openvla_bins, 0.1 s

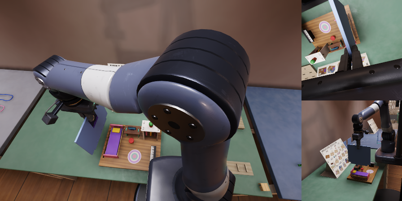R -230 64 527, 0 57 82, -99 -11 8, 6. Base. Head 5 55. Camera 787, 0 -57 -82

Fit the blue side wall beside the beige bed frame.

127 139 145 128 127 126 0 128 128 128 128 128
